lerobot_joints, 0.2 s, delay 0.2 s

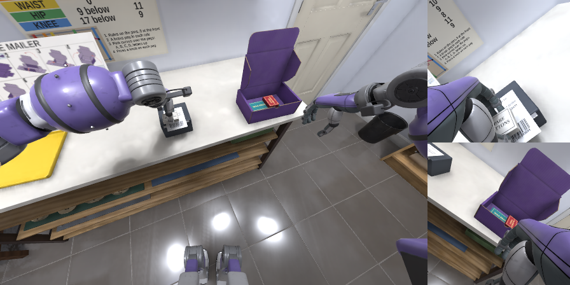R joints 41 65 -7 118 67 -77 9, 457 -319 142, -8 -3 -100, 94 34 -9, 44, tips 15 17 124, 21 76 126, 4 76 125, -13 77 122. L joints 95 46 -77 117 39 -90 84, 524 156 120, 0 0 -100, -96 -29 0, 35, tips 15 -21 124, 24 -71 126, 6 -71 125, -10 -43 56. Torso joints 427. Base. Head 0 56. Camera 158 1 491, 56 0 -83, 0 -100 0
{"right_j1.pos": 40.6, "right_j2.pos": 65.2, "right_j3.pos": -6.5, "right_j4.pos": 117.7, "right_j5.pos": 66.8, "right_j6.pos": -77.0, "right_j7.pos": 9.2, "right_grip.pos": 46, "right_thumb_x.pos": 15.0, "right_thumb_y.pos": 17.2, "right_thumb_z.pos": 124.3, "right_index_x.pos": 21.4, "right_index_y.pos": 76.2, "right_index_z.pos": 125.8, "right_middle_x.pos": 3.8, "right_middle_y.pos": 76.3, "right_middle_z.pos": 125.5, "right_ring_x.pos": -12.6, "right_ring_y.pos": 76.7, "right_ring_z.pos": 121.9, "left_j1.pos": 94.7, "left_j2.pos": 46.0, "left_j3.pos": -77.2, "left_j4.pos": 116.6, "left_j5.pos": 38.7, "left_j6.pos": -89.9, "left_j7.pos": 83.8, "left_grip.pos": 37, "left_thumb_x.pos": 14.7, "left_thumb_y.pos": -20.7, "left_thumb_z.pos": 124.3, "left_index_x.pos": 24.1, "left_index_y.pos": -70.8, "left_index_z.pos": 125.7, "left_middle_x.pos": 6.3, "left_middle_y.pos": -71.0, "left_middle_z.pos": 125.2, "left_ring_x.pos": -10.0, "left_ring_y.pos": -42.9, "left_ring_z.pos": 55.7, "t1.pos": 426.7, "forward.pos": 0.0, "left.pos": 0.0, "turn_left.pos": 0.0, "pan.pos": 0.1, "tilt.pos": 56.0}

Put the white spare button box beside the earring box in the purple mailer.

{"right_j1.pos": 40.7, "right_j2.pos": 65.2, "right_j3.pos": -6.6, "right_j4.pos": 117.8, "right_j5.pos": 66.8, "right_j6.pos": -77.0, "right_j7.pos": 9.2, "right_grip.pos": 46, "right_thumb_x.pos": 15.2, "right_thumb_y.pos": 17.7, "right_thumb_z.pos": 124.9, "right_index_x.pos": 21.8, "right_index_y.pos": 75.9, "right_index_z.pos": 125.5, "right_middle_x.pos": 4.3, "right_middle_y.pos": 76.0, "right_middle_z.pos": 125.5, "right_ring_x.pos": -12.5, "right_ring_y.pos": 76.8, "right_ring_z.pos": 121.8, "left_j1.pos": 94.7, "left_j2.pos": 46.1, "left_j3.pos": -77.2, "left_j4.pos": 116.6, "left_j5.pos": 38.7, "left_j6.pos": -89.9, "left_j7.pos": 83.8, "left_grip.pos": 21, "left_thumb_x.pos": 15.3, "left_thumb_y.pos": -32.8, "left_thumb_z.pos": 122.2, "left_index_x.pos": 22.8, "left_index_y.pos": -65.4, "left_index_z.pos": 124.5, "left_middle_x.pos": 6.1, "left_middle_y.pos": -65.4, "left_middle_z.pos": 123.8, "left_ring_x.pos": -10.0, "left_ring_y.pos": -42.5, "left_ring_z.pos": 56.1, "t1.pos": 426.7, "forward.pos": 15.7, "left.pos": -66.7, "turn_left.pos": 0.0, "pan.pos": 0.1, "tilt.pos": 56.0}
